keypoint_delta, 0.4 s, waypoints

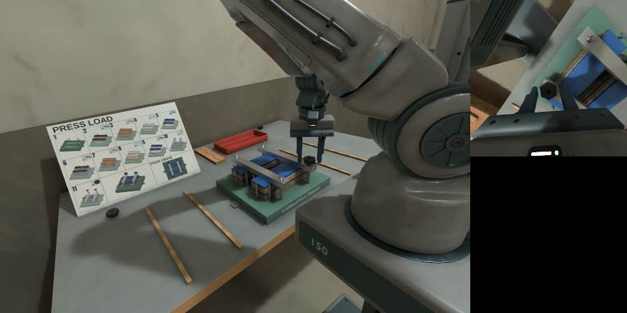R 189 287 569, 0 100 0, -98 0 20, 43. Base. Camera 404, -4 42 91, 99 10 0

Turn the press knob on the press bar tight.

R500499501501500517499500481
